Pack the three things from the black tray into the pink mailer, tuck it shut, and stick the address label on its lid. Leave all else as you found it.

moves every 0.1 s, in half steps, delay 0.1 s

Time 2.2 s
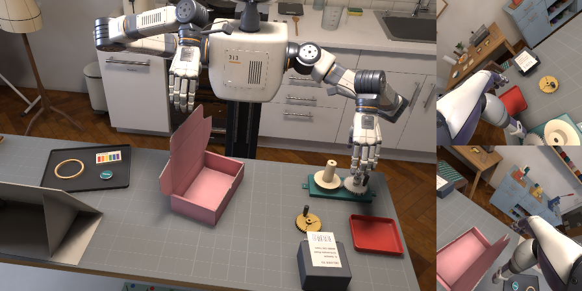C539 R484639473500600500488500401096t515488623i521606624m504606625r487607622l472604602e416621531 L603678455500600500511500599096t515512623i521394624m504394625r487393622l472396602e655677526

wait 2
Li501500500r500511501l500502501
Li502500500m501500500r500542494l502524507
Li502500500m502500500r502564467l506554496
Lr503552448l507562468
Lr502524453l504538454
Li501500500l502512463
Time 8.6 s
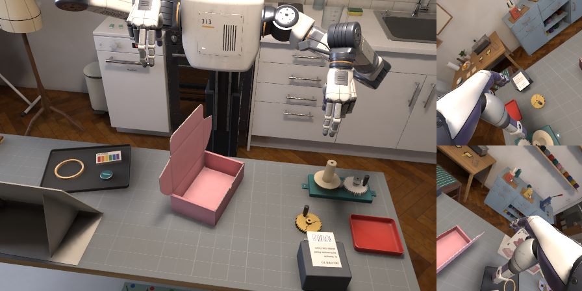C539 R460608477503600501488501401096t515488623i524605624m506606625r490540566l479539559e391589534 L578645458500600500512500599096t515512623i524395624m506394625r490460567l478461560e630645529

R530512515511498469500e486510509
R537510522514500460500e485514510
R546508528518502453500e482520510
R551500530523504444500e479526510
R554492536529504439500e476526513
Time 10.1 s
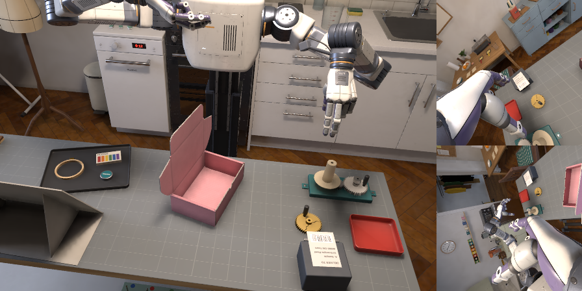C539 R487576496592465517538576448096t515488623i524605624m506606625r490540566l479539559e375608548 L578645458500600500512500599096t515512623i524395624m506394625r490460567l478461560e630645529

R401434438599524404500
R384458427603522402500
R377484425603520402500
R373508427603520402500
R379532435599520404500
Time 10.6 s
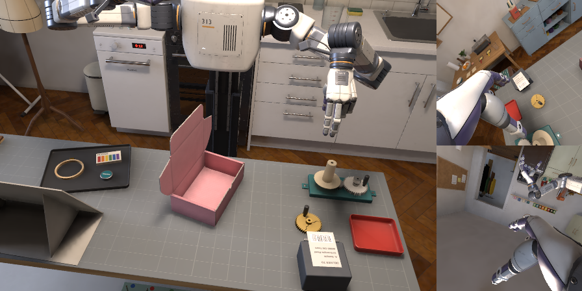C539 R460559478535423446589545493096t515488623i524605624m506606625r490540566l479539559e369616559 L578645458500600500512500599096t515512623i524395624m506394625r490460567l478461560e630645529

R387552447596520407500e486512543
R400572462592520411500
R411592474591520412500
R419606491588524415500
R429616507585526421500
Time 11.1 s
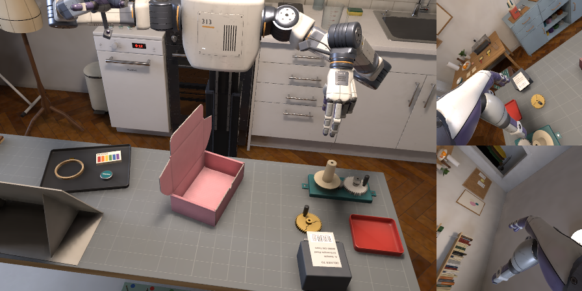C539 R430576464480488403595472484096t515488623i524605624m506606625r490540566l479539559e366619570 L578645458500600500512500599096t515512623i524395624m506394625r490460567l478461560e630645529

R440620522582528427500
R451618536577528432500
R461614549573530440500
R470604557569530447500
R478592563563528455500
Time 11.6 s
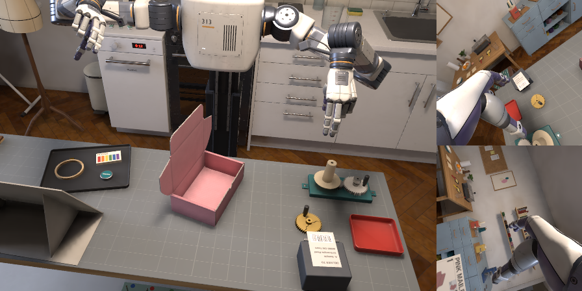C539 R416609471476566429556450435096t515488623i524605624m506606625r490540566l479539559e364620579 L578645458500600500512500599096t515512623i524395624m506394625r490460567l478461560e630645529

R484578565557526461500
R490566565552524467500
R495554559545522474500
R497544552539518480500
R499532544532514484500
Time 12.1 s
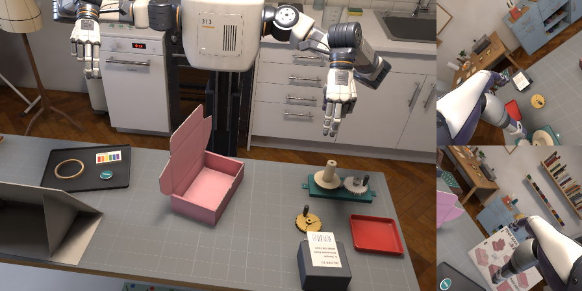C539 R413629489493596472525474407096t515488623i524605624m506606625r490540566l479539559e364621586 L578645458500600500512500599096t515512623i524395624m506394625r490460567l478461560e630645529

R501522534524510487500
R500514525515508493500
R500508514510504496500
hold
hold
